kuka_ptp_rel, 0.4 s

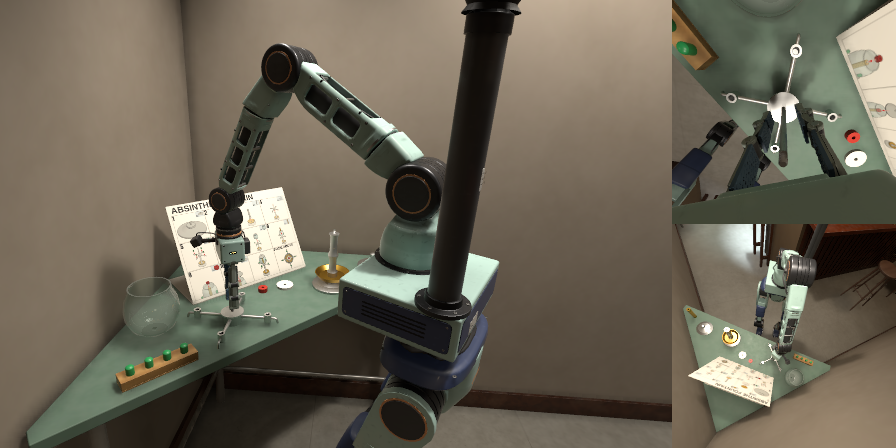R joints -3 51 3 104 -6 25 -46, 504 48 79, 0 0 -100, 84 -54 0, 40. Torso joints 411. Base. Camera -226 706 658, 50 -80 -35, -84 -54 5

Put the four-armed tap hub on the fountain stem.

PTP_REL {A1 0.19, A2 0.28, A3 0.11, A4 0.20, A5 0.00, A6 -0.82, A7 -0.08}
GRIP(0.2)
